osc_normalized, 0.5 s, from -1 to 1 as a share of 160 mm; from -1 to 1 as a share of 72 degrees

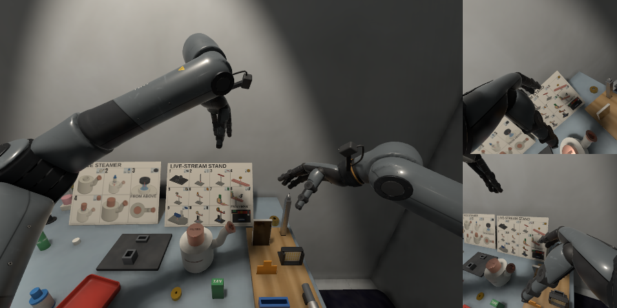R 542 -108 1137, -10 66 -74, 99 15 -1, 96, tips 17 -13 122, 29 106 123, 6 107 125, -18 107 121. L 605 96 1266, 0 0 -100, -100 0 0, 96, tips 17 13 122, 29 -106 123, 6 -107 125, -18 -107 121. Base. Head 7 22. Camera 143 13 1400, 92 11 -37, 12 -99 0

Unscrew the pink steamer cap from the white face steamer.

[0.000, -0.013, -0.001, -0.001, 0.000, -0.007, -1.00, 0.000, 0.000, 0.000, 0.000, 0.000, 0.000, 0.000, 0.000, 0.000, 0.000, 0.000, 0.000, 0.002, -0.011, -0.002, 0.000, 0.000, 0.000, -1.00, 0.000, 0.000, 0.000, 0.000, 0.000, 0.000, 0.000, 0.000, 0.000, 0.000, 0.000, 0.000, 0.000, 0.000, 0.052, 0.000, 0.000]
